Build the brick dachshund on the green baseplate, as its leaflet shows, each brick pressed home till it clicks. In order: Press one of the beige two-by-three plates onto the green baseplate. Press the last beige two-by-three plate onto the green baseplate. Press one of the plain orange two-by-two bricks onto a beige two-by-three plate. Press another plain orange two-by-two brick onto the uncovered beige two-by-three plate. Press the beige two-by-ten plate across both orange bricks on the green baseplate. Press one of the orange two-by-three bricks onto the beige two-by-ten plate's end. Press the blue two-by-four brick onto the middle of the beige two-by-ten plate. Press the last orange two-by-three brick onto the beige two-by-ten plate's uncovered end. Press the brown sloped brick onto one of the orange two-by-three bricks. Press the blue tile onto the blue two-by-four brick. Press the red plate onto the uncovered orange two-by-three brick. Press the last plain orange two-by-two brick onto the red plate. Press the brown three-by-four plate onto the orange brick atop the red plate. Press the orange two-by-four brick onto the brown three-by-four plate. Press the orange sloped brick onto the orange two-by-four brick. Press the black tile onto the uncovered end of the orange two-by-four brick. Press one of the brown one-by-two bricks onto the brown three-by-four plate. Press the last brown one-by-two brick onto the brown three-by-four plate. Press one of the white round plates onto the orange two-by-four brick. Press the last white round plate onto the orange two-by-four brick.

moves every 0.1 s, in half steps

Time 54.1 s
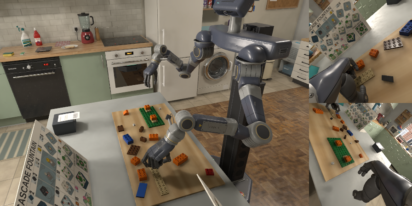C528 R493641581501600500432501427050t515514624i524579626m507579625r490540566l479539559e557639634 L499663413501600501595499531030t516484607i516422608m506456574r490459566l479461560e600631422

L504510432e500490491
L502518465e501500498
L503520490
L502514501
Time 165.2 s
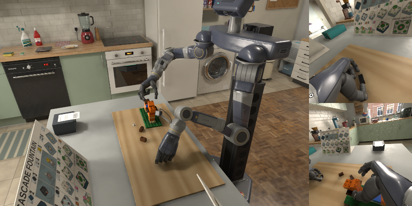C528 R491636519516571431402501478054t515512624i524582626m507581625r490540566l479539559e528607637 L501671434467594511532500595023t517479607i517428608m507456574r490460566l478461560e597658460

L503510499i500505500
Li501505500
Lt501497499i501505500
L502500501t501496499i501505500
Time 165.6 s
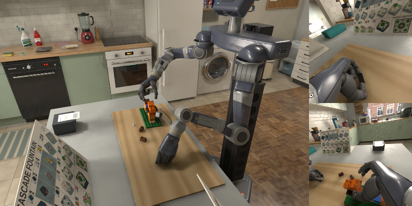C528 R491636519516571431402501478054t515512624i524582626m507581625r490540566l479539559e528607637 L501672434467594511532500595017t517477607i517433608m507456574r490460566l478461560e598659460

Lt500499500i500501500
Lt500497499i500504498l501500499
Lt500495498i501505497m500500497r500500498l501500497
Lt500494498i501507497r500500497
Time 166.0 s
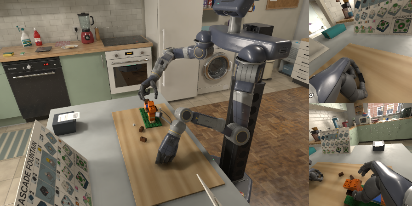C528 R491636519516571431402501478054t515512624i524582626m507581625r490540566l479539559e528607637 L501672434467594511532500595016t517476607i517434608m507456573r490460565l479461559e598659460

Li501509497m500500497r500500497
L503496499t500493497m500500497r500500497l500500497
L503490499i502510496m500500497r500500497
L500484500e493494483
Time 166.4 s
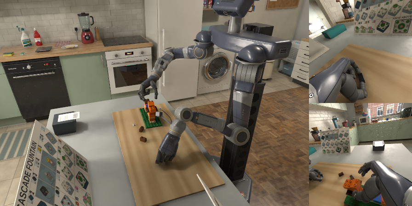C528 R491636519516571431402501478054t515512624i524582626m507581625r490540566l479539559e528607637 L501671434467594511532500595016t517475607i517434609m507456569r490460561l479461555e597659460

L502480501t500491496i502511495m500500497r500499497l501499498e491492482
L503486499
hold
L502498501i502512494m500500497r499499498l500499498
